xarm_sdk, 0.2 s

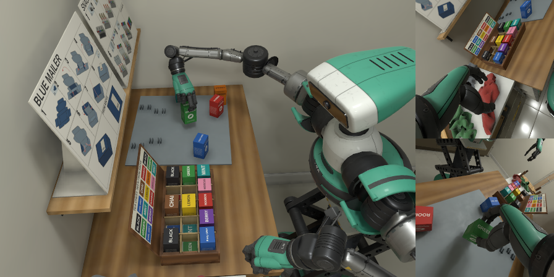R 485 -499 132, -1 -1 -100, -30 95 -1, 39, tips 15 19 124, 23 73 125, 6 73 125, -10 41 57, -22 41 52. L 377 297 243, 0 0 -100, -77 64 0, 60, tips 15 -9 125, 24 -84 126, 6 -84 125, -10 -40 66, -21 -39 59. Base. Camera 571 683 1026, -10 -73 -68, -99 14 -1
right.set_servo_cartesian([485.4, -499.4, 131.7, -179.6, -0.5, -162.7])
right.set_gripper_position(346)
right.move_thumb(15.3, 19.3, 124.2)
right.move_index(23.5, 73.4, 125.4)
right.move_middle(5.9, 73.2, 124.9)
right.move_ring(-9.6, 41.1, 57.3)
right.move_little(-21.5, 40.5, 52.1)
left.set_servo_cartesian([376.6, 296.7, 243.1, 179.9, 0.0, -130.0])
left.set_gripper_position(530)
left.move_thumb(15.3, -9.1, 124.6)
left.move_index(24.0, -84.1, 125.5)
left.move_middle(6.4, -83.8, 125.3)
left.move_ring(-10.0, -40.2, 66.0)
left.move_little(-21.3, -38.8, 59.2)
base.move(0.0, 0.0, 0.0)

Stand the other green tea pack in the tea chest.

right.set_servo_cartesian([489.8, -456.6, 166.4, -179.6, -0.5, -170.2])
right.set_gripper_position(215)
right.move_thumb(16.0, 30.5, 122.5)
right.move_index(23.5, 67.5, 124.7)
right.move_middle(6.5, 67.6, 124.2)
right.move_ring(-10.6, 42.1, 56.3)
right.move_little(-21.2, 40.8, 51.8)
left.set_servo_cartesian([376.3, 296.8, 243.1, 179.9, 0.0, -130.0])
left.set_gripper_position(531)
left.move_thumb(15.1, -9.2, 124.6)
left.move_index(24.0, -83.9, 125.6)
left.move_middle(6.4, -83.1, 125.3)
left.move_ring(-10.2, -40.1, 65.2)
left.move_little(-21.1, -38.7, 59.1)
base.move(-0.1, 0.1, 0.0)
